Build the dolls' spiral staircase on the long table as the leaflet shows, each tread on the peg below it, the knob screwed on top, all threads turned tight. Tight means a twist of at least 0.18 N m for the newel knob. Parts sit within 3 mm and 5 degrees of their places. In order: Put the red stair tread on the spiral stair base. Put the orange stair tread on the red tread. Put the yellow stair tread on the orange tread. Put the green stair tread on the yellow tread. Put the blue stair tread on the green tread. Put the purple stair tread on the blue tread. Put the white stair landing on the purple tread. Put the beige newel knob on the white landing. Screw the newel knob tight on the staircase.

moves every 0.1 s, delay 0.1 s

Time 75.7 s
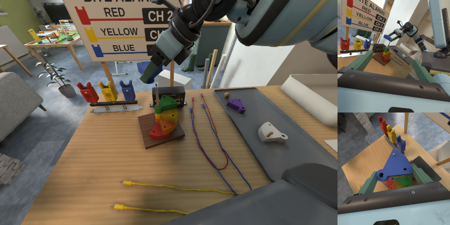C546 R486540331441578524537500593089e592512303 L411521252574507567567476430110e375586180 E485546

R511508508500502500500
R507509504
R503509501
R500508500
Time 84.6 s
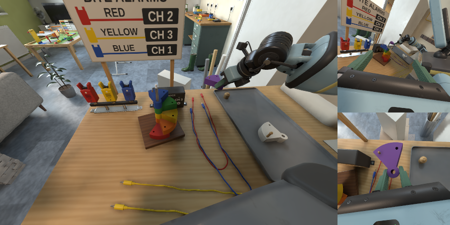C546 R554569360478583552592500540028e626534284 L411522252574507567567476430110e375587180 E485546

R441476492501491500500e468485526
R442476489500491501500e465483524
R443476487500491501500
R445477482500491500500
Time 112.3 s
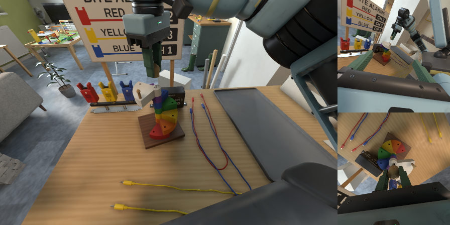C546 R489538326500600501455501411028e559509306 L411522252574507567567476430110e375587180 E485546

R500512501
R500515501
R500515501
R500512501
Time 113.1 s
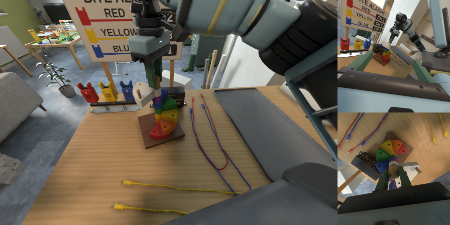C546 R489547326500600501455501411028e561513308 L411522252574507567567476430110e375587180 E485546

hold
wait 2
R499503500500524500500
R499503500500549500500
R499503500500558500500e502492497
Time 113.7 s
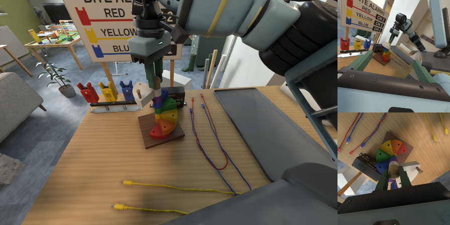C546 R489547326500600501443501418028e561513308 L411522252574507567567476430110e375587180 E485546

R499503500500560500500
R499503500500560501500
R499503500500560501500
R499503500500559500500e501491496
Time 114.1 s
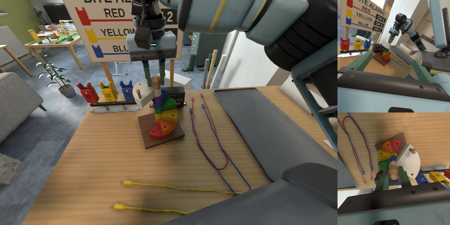C546 R489548326500600501400500492028e562510307 L411522252574507567567476430110e375587180 E485546

R499503500500560500500
R499503500500560501500
R499503500500560501500e501490496
R499503500500560500500
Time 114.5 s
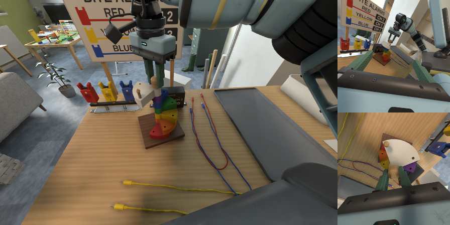C546 R489547326500600501431500572028e562506306 L411522252574507567567476430110e375587180 E485546

R499503500500559500500
R499503500500559500500
R499503500500559500500e499489494
R499503500500560500500
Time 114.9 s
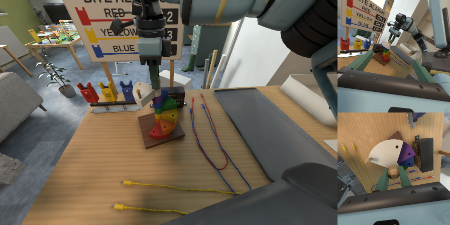C546 R489548326500600501512499599028e562502304 L411522252574507567567476430110e375587180 E485546

R498503500500560500500
R498503500500560500500e497487492
R498503500500560500500
R498503500500559500500
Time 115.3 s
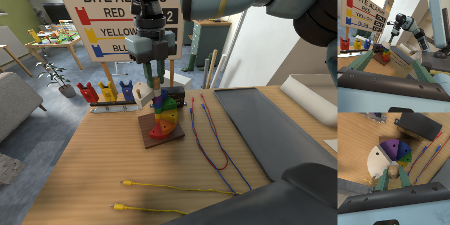C546 R489547326500600501585500553028e561496300 L411521252574507567567476430110e374587180 E485546

R498503500500559500500e496487491
R498503500500560500500
R498503500500560500500
R498503500500560500500
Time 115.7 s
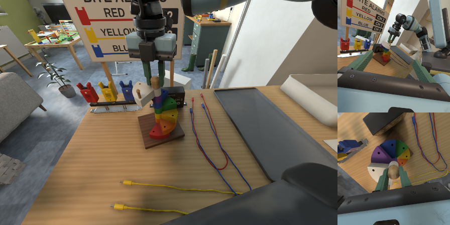C546 R489547326500600501595500468028e560491296 L411521252574507567567476429110e375587180 E485546

R498503500500559500500e492485487
R498504500500560500500
R498504500500556500500
R498503500500535500500
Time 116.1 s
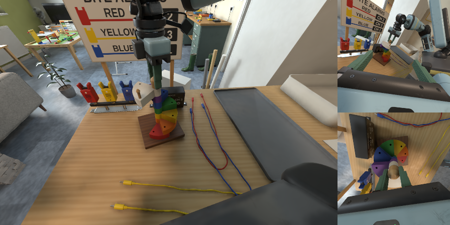C546 R489547327500600501534501406028e557485291 L411522252574507567567476429110e375587180 E485546

R498503500500513500500
hold
hold
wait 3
R498503500500500500517
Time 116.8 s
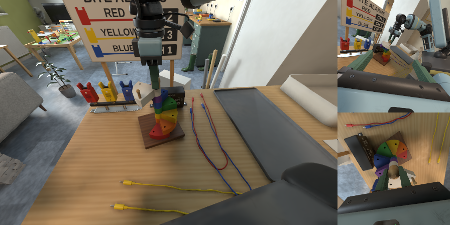C546 R489547327500600501504501400028e556483289 L411522252574507567567476430110e375587180 E485546

hold
R499502500
hold
R500500499500487500500e507510510
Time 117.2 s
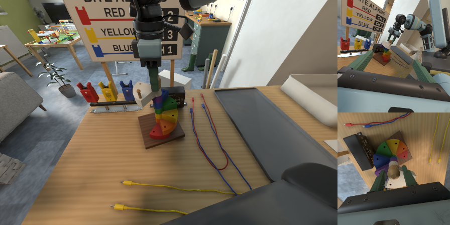C546 R489548326501600501504501400045e556483289 L411522252574507567567476430110e375587180 E485546

R500499500500463500500e515527524
R501500501500447500500
R501500502500442500500
R500499500500441500500
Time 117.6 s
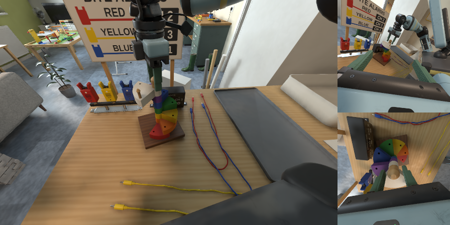C546 R489548326500600501549501413045e560491296 L411521252574507567567476430110e375586180 E485546

R500499499500440500500
R500500500500441500500
R500500500500441500500
R500500500500441500500e501510506
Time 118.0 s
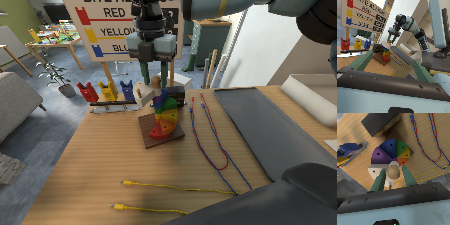C546 R489548326500600501598500483045e562497301 L411521252574507567567476430110e375586180 E485546

R500500500500441499500
R500500500500441500500
R500500500500441500500
R500500500500441500500e500509505
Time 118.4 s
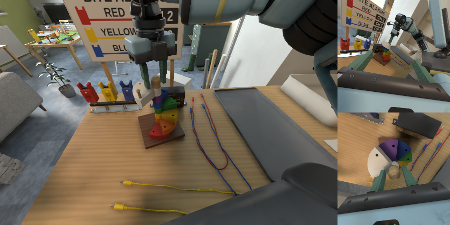C546 R489548326500600501576499566045e562502304 L411521252574507567567476430110e375586180 E485546

R500500500500440500500
R500500500500441500500
R500500500500441500500
R500500500500440499500e500507502
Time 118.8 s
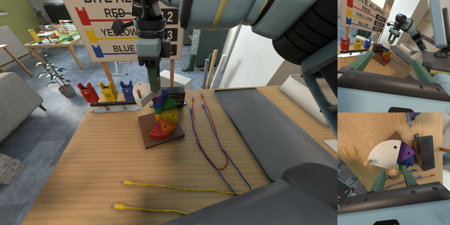C546 R489548326500600501497499600045e562507306 L411522252574507567567476430110e375587180 E485546

R500500500500441499500
R500499500500441500500
R500500500500441500500
R500500500500441500500e499506502
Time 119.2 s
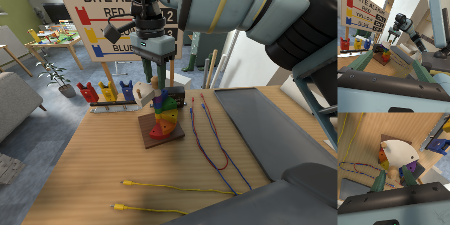C546 R489547326500600501420499560045e562511307 L411522252574507567567476430110e375587180 E485546

R500500500500441500500
R500499500500441500500
R500500500500440499500
R500500500500441499500
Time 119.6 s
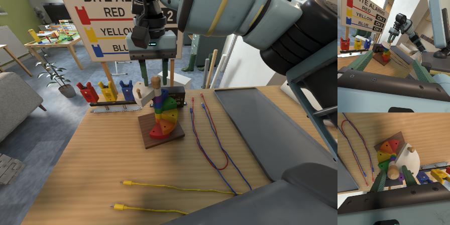C546 R489547326500600501403500476045e561514308 L411521252574507567567476430110e375586180 E485546

R500500500500441500500e500503501
R500500500500454500460
R500500500500477500460
R500500500499494500461e501497499
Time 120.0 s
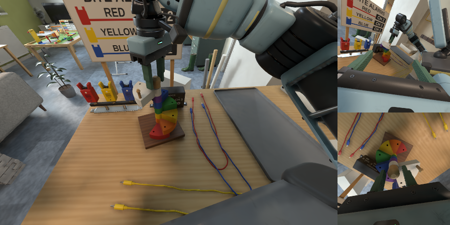C546 R489547326500600501451501413038e561516309 L411521252574507567567476430110e375587180 E485546

hold
hold
hold
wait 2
R500501500500525500500e504486495
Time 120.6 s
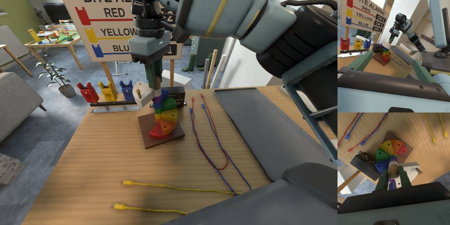C546 R489547326500600500456500410028e561515309 L411522252574507567567476430110e375587180 E485546

R500502500500550500500
R500502500500559500500
R499502500500559500500
R499502500500559500500e501490496
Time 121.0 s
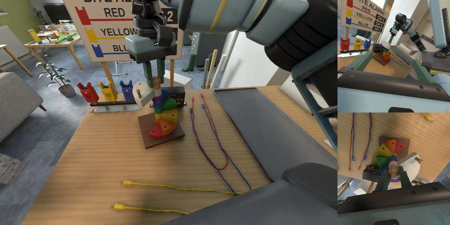C546 R489547326500600501414500450028e562510307 L411521252574507567567476430110e375587180 E485546

R499502500500559500500
R499502500500559500500
R499502500500559500500
R499502500500556500500
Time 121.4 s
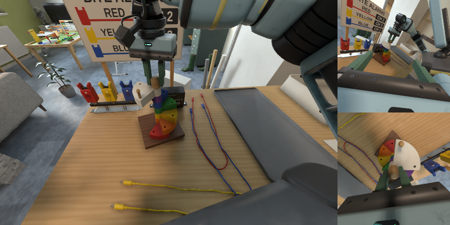C546 R489547326500600501406500535028e562506306 L411522252574507567567476430110e375587180 E485546

R499502500500553500500
R498502500500554500500
R498502500500557500500
R498502500500559500500
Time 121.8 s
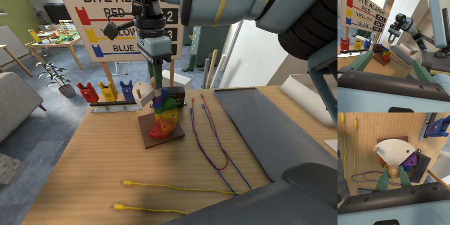C546 R489548326500600501463499593028e562503304 L411522252574507567567476430110e375587180 E485546

R498502500500559500500e499488493
R498502500500559500500
R498502500500559500500
R498502500500559501500
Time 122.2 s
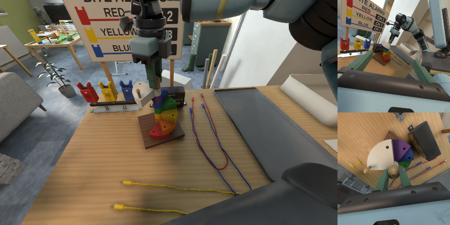C546 R489547326501600501548499588028e562498302 L411521252574507567567476429110e374586180 E485546

R498502500500560500500e498486491
R498502500500559500500
R498502500500559500500
R498502501500559500500
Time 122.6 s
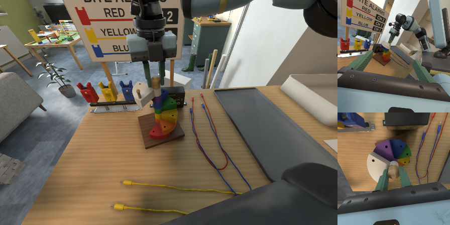C546 R489548326500600501598500517028e561493298 L411521252574507567567476430110e375587180 E485546

R498502500500559500500e494486489
R498502500500559500500
R498503500500560500500
R499503500500559500500
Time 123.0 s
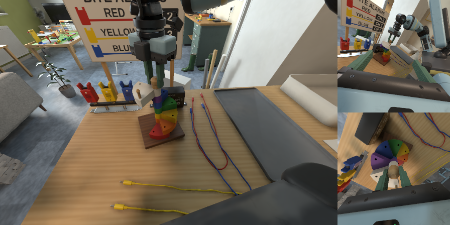C546 R489548326500600501575500434028e559488294 L411522252574507567567476430110e375587180 E485546

R499503500500558500500
R499503500500541500500
R499502500500517499500
hold
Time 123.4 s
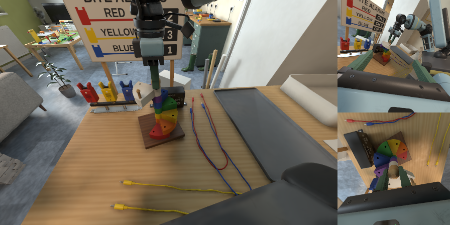C546 R489548327500600501507501400028e556483289 L411522252574507567567476429110e375587180 E485546

R499502500500500500500
R499502500500499500517
hold
hold
